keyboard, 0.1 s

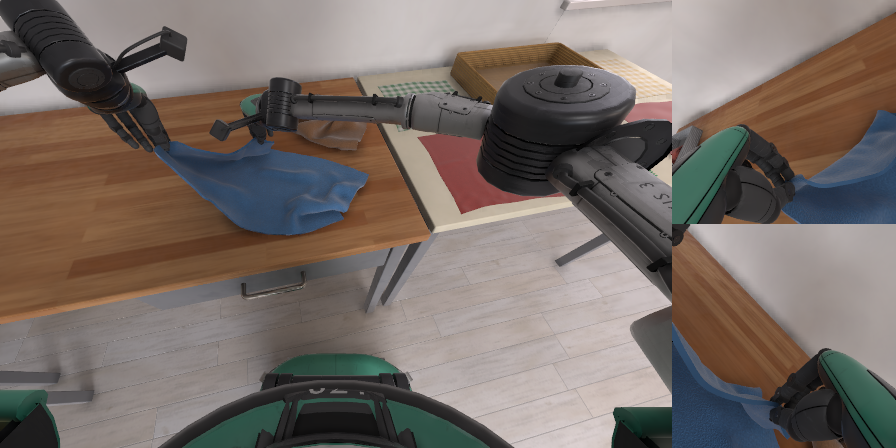R -180 373 489, -16 95 26, -52 -31 80, 0, tips 17 41 125, 23 52 126, 5 50 124, -13 47 122, -27 49 109. L -320 301 377, -1 100 1, 57 1 -82, 0, tips 14 -43 122, 19 -59 125, 4 -58 125, -13 -52 122, -28 -54 109. Base. Head 0 49. Camera 1266, 0 84 55, 100 0 0

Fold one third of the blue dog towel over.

R> d1 r2 L> d1 r1 x1
